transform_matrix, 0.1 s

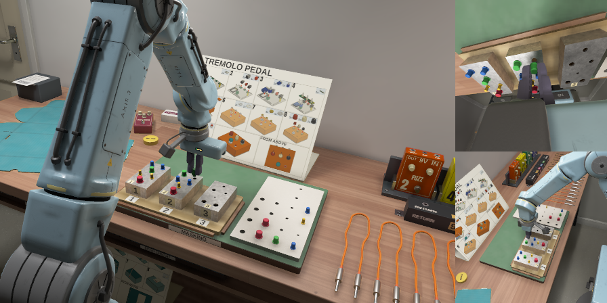R 524 45 954, 0 1 -100, 0 -100 -1, 10. Base. Camera -200 -325 1441, 82 32 -47, 39 -92 6
matrix: 1.000 -0.004 0.003 0.524 -0.004 -1.000 0.010 0.045 0.003 -0.010 -1.000 0.954; gripper: 0.010
base: 0.000 0.000 0.000

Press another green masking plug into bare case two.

matrix: 1.000 -0.003 0.003 0.524 -0.003 -1.000 0.012 0.045 0.003 -0.012 -1.000 0.954; gripper: 0.000
